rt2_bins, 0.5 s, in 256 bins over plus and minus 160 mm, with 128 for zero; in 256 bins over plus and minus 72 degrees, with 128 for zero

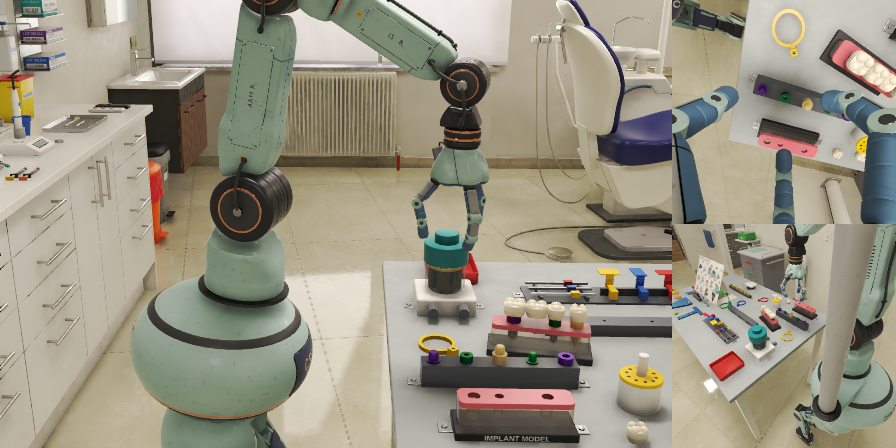R 335 -58 1105, -1 -1 -100, 99 -13 -1, 79, tips 0 -53 147, 39 22 147, -39 22 147. Base. Camera 271 -1322 1540, -10 94 -32, 99 11 0

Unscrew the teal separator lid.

0 140 222 137 126 127 28 147 128 135 128 128 128 128 128 128 128 128 128 128
